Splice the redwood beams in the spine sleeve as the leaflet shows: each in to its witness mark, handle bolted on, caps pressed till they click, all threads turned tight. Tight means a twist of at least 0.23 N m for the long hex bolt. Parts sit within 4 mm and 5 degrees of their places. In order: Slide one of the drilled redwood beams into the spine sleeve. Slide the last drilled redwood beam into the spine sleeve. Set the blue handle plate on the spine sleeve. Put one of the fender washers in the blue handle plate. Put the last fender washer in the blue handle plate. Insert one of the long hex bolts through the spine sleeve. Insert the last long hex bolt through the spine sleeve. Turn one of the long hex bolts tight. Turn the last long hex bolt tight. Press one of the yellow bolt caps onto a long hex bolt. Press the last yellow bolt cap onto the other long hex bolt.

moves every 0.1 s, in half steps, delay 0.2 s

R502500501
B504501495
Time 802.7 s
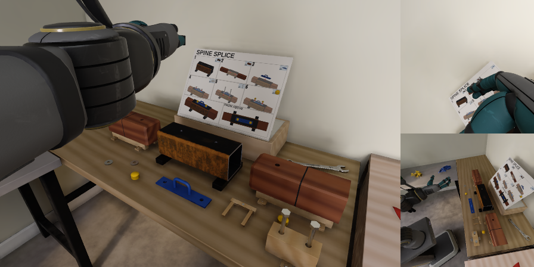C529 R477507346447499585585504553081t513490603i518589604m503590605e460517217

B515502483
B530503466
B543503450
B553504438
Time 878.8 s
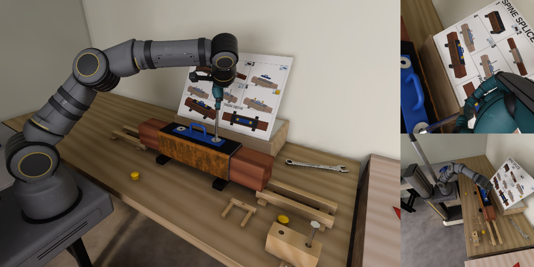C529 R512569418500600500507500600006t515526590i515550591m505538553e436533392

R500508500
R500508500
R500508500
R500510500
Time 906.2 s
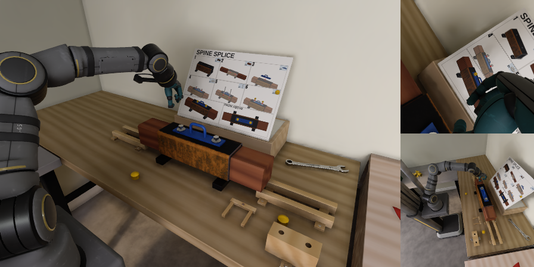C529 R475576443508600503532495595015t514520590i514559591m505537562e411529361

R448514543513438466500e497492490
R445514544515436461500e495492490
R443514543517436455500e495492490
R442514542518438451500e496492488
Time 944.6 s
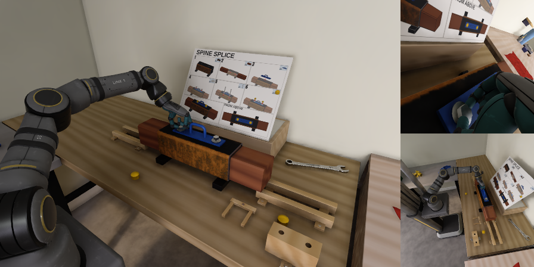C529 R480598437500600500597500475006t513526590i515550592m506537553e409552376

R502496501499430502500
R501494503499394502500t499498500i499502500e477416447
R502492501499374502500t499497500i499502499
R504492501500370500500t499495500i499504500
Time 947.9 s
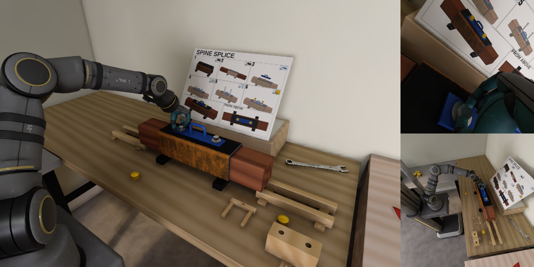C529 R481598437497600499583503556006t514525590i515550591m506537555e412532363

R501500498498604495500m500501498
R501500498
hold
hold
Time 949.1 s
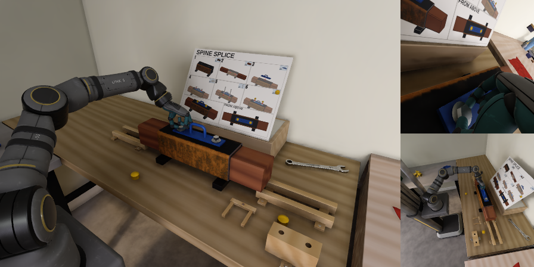C529 R480598437500600500599500485008t514525591i515551592m506538552e408550375

R503492503502368501500t499496500i499504500
R505494504502364501500t499498499
R505494504501358498500t500500499i499503500m500499504
R504494501503354499500t501501500i500502500m500498506e638462445
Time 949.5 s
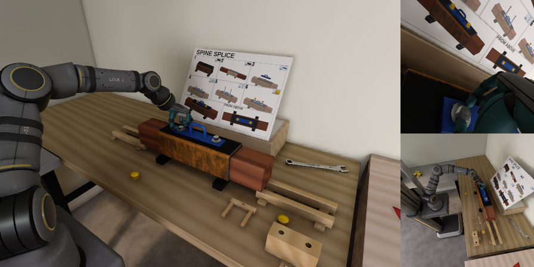C529 R480597438498600499587502550013t514521591i515555591m506538552e410534365

R502494501504350500500m500499506
R501496503506348500500m500500505
R501498503506354502500m500500504
R502500501506394502500
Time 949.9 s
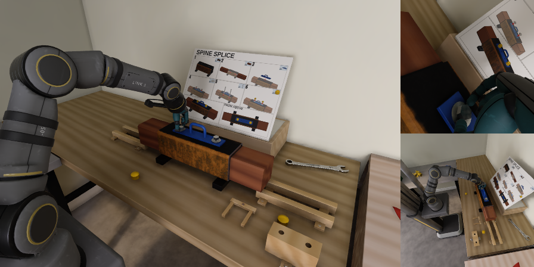C529 R481598438500600497526503596014t514521590i514557592m506536558e430525355

R503500499503440503500
Rm499500501
R501500498501492503500
hold
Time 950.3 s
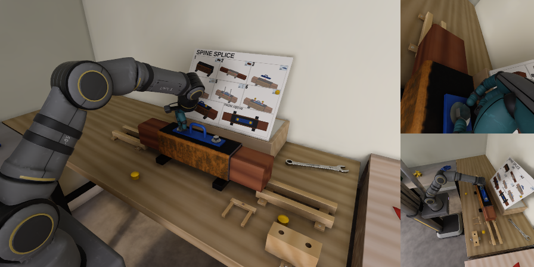C529 R480598438501600500463501593014t514521590i514558592m506536561e444531357

hold
hold
R502500501500502500500t500505500i500495500
R502502501500504500500
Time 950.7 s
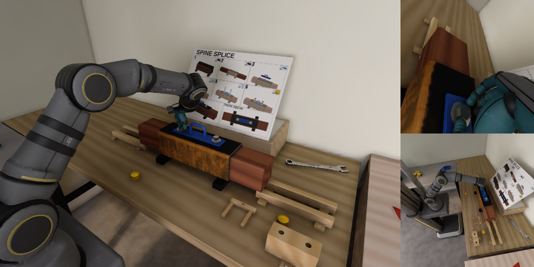C529 R480598438500600500459500591014t514521590i514558592m505536562e445532358

R500502500500508500500i500495500
R501502498500514500500t500501500i500496500
R501500498500524500500t500499499i500498499
R503498499500538500500t501502498i501496498m501500498
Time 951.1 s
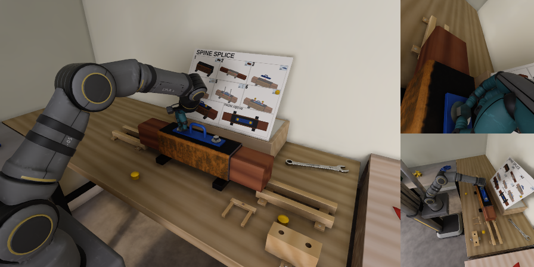C529 R481598438500600500462500592008t514525591i515553592m505536562e445532357

R503496499498564499500t501506497i501494496m501500497
R503494499498596499500i501495497
R503492499498622499500t501507498i501493497m500500497e407466491
R501490498500636500500m500500497e386482509
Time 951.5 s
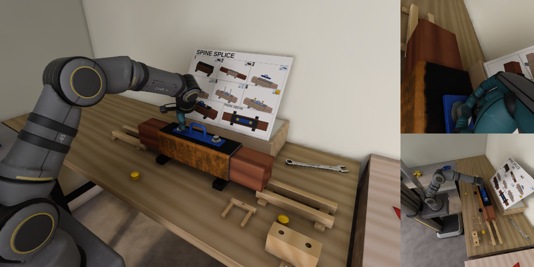C529 R481598438500600499485501599006t514525590i515551591m506536560e441529356

R500492500503640499500e368510534
R500494500503642497500t501507497i501493497m500500497
R498494499502642494500
R496496499500640494500
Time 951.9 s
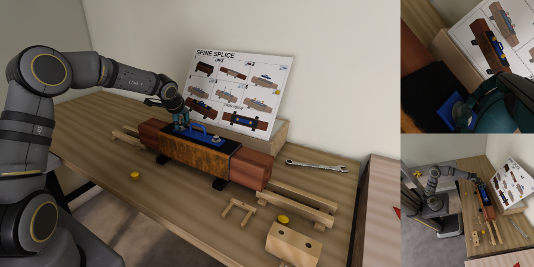C529 R481598438498600498555503583006t514526590i515551591m506536557e425525356

R498498499500640494500m500501498
R500498500500640494500
R501498498500622496500
R501498498500582496500
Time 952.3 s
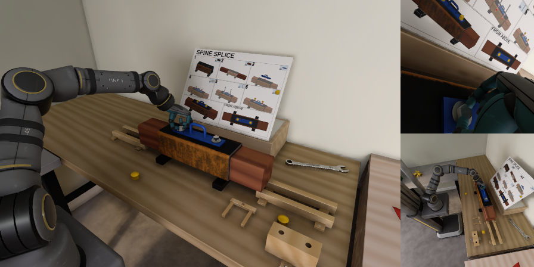C529 R480598437498600500598502521006t513525590i515551591m506537554e407539368

R503500499499542497500
R503500499498516499500
hold
hold
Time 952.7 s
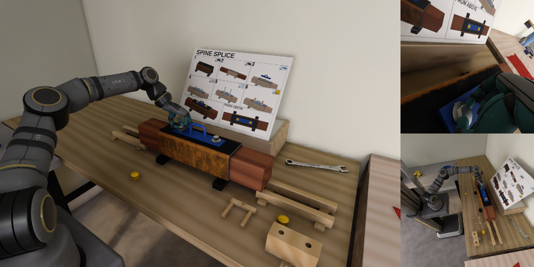C529 R480598437500600501597500477006t513526590i515551592m506537553e409551376

hold
hold
Rt502506498i501494497
R503498499498486499500t501502499i501498499
R503496499497468501500t500499500i500501500
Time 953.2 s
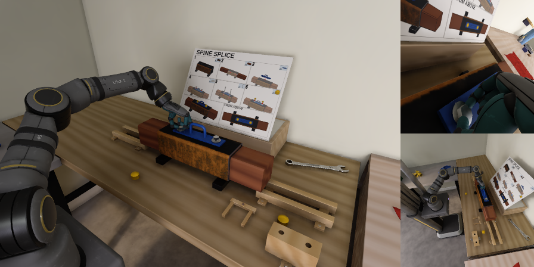C529 R480598437500600501597500476006t513526590i515551592m506537553e409552376

R502494501499430502500
R503494503499394502500t499498500i499502500
R503492503500374500500t500497500i500502500
R504492501500368500500t499495501i499504500e547392426
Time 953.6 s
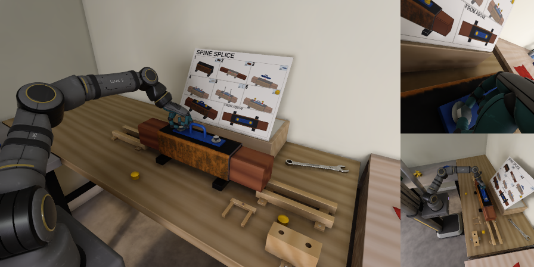C529 R480598438499600500600501497008t513524590i515552592m506537553e407548374

R503494503500366500500
R504496501500362500500t500498500i499504500m500500502
R504496501503356499500t501501499m500500505
R504494501504352500500
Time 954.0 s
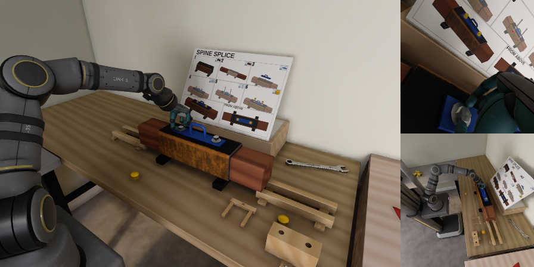C529 R481597438498600498576503565014t512520591i514556592m506537553e412532363

R501494503506348500500i500501500m500500505
R500496504506348500500m500499503
R501500503506372502500t501500500m500499503
R502500501505416504500
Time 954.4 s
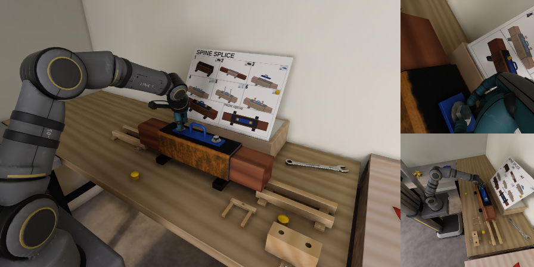C529 R480598438500600497506503600014t513521590i514558592m506537559e433525355

Rm500500502
hold
hold
hold
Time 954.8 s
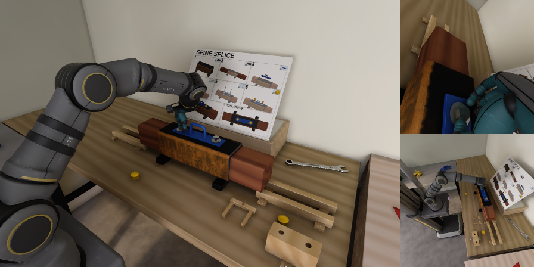C529 R480597439500600500460500592014t514521590i514558592m506536562e445532357

R501500498t500503500i500497500
R501502498500502500500t501505500i501495500
R501504498500506500500i501495500
R500502500500512500500t500503500i500495500e487494501
R500500500500518500500t500499500i500498500
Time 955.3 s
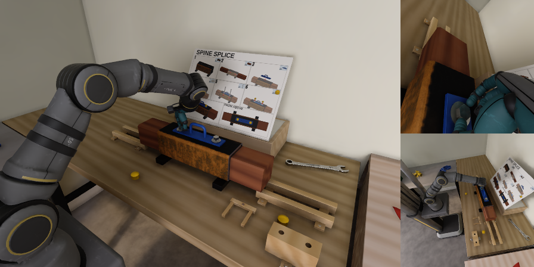C529 R481598438500600500460500592011t514523590i514556592m506536562e445532357

R503498499500532500500t500500499i500498498
R503498499500548500500t500503498i501496497m500500498
R503496499498580499500t501506497i501494496m500500497
R503494499498608499500i501494498
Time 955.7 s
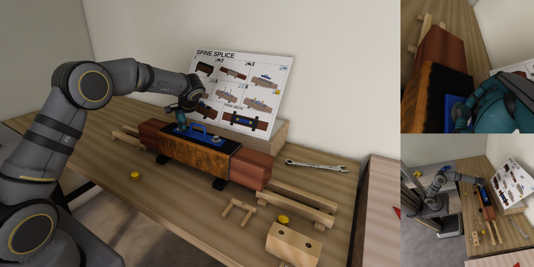C529 R480598438500600500468500595008t514524590i515552592m506536562e443531357

R503492499499630497500t501507498i501493498m500500497
R501492498501638498500m500500497
R499494497503642499500i501492497e362524545
R498496499503642497500t500508497m500500497
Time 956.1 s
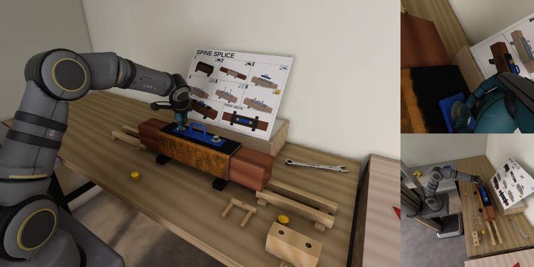C529 R481598438499600498519502598007t515525590i515551591m506536559e433525355

R496496499502642494500
R496498499500640494500
R498500499500640494500m500500498
R498500499500636496500
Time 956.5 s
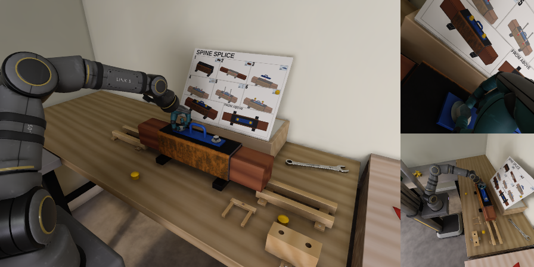C529 R481598437497600499583503556006t515525590i515551592m506536556e412532363

R500500500500604496500
R501502498t502508497m500501499
hold
hold
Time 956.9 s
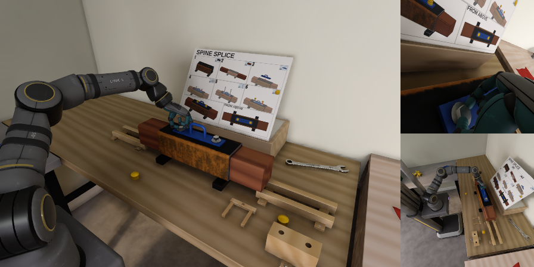C529 R480598437499600501599501487006t513525590i515551592m506536554e408549375

hold
hold
R502500501497494501500t501504498i501496498
R502500501499480502500t500501500i500499500
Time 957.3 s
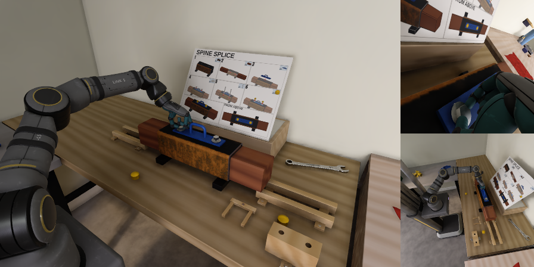C529 R480598437500600500597500476007t514525590i515551592m506537553e409551376

R502498501500450500500t500499500i500501500
R502496501500412500500t500498500i500502500
R502494501500382500500t500497501i500503500
R502492501500370500500t499497501i499503500
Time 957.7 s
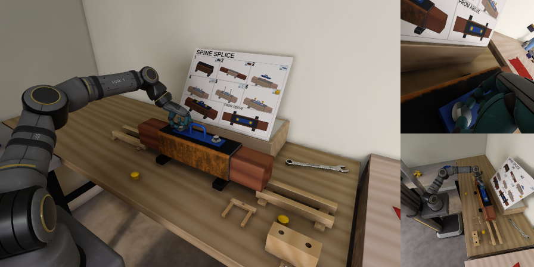C529 R480598437500600500599500486007t514525591i515551592m506537553e408549375

R503492503500368500500t499496500i499504500e570394421
R503494503500364500500t499498499i499504500m500500502e608410423
R505494504502358501500t500500499m500500505
R506494502503354499500
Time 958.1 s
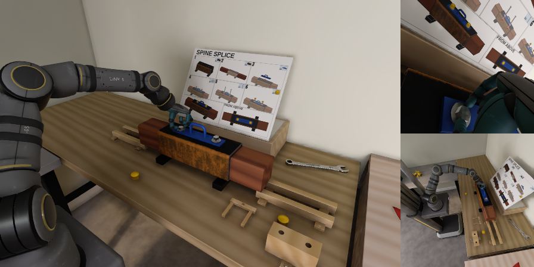C529 R480597438499600499587502550013t514521591i514555592m506537553e410533364

R504494501504350500500i500501500m500500505
R501496503506348500500m500499503
R500500504506354502500m500499503
R501500503505394504500
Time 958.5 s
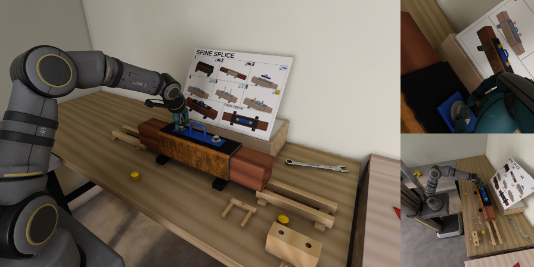C529 R481598438500600497526503597014t514521590i514558592m506537558e431525355

R503500499505440504500m500500502
hold
R501500496501492503500
hold
